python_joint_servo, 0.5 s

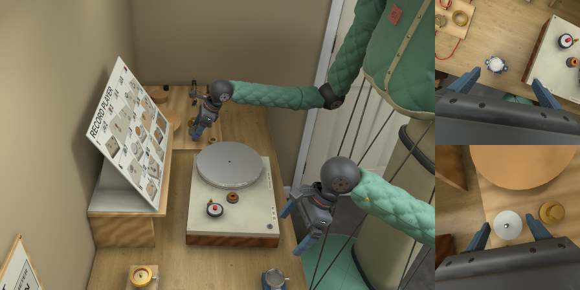R joints -1 14 -5 108 7 -78 16, 685 -313 878, 46 -6 -88, -12 -99 0, 76. L joints -15 32 -3 136 22 -90 24, 510 336 1009, 42 0 -91, 0 -100 0, 110. Torso joints 943. Base. Camera 826 932 1790, -15 -77 -62, -99 16 4
right.servo_j([-0.017, 0.253, -0.092, 1.886, 0.120, -1.365, 0.286])
right.gripper.move(0.076)
left.servo_j([-0.265, 0.558, -0.055, 2.365, 0.377, -1.568, 0.422])
left.gripper.move(0.110)
torso.move(0.943)
base.move(0.000, 0.000, 0.000)

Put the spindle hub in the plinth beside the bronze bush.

right.servo_j([-0.016, 0.252, -0.093, 1.883, 0.119, -1.364, 0.286])
right.gripper.move(0.036)
